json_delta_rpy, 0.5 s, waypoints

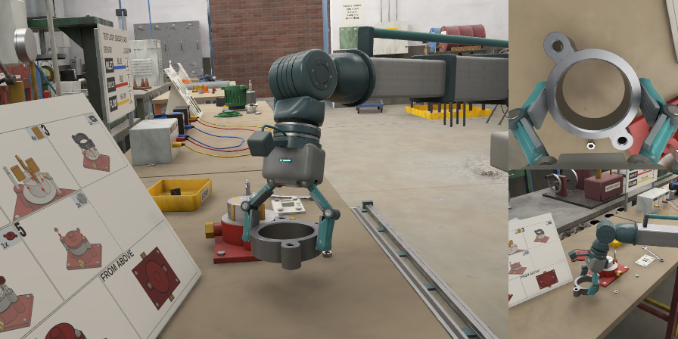R 754 546 55, 18 29 -94, 84 -54 0, 94. Base. Camera 829 1253 302, -5 -98 -20, -100 7 -5

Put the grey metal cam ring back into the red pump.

{"arm": {"position": {"x": 24.3, "y": -117.0, "z": 69.6}, "rotation": {"roll": 0.1, "pitch": 0.0, "yaw": 0.0}, "grip": 0.83}, "base": {"forward": 0.0, "left": -0.1, "turn_left": 0.0}}
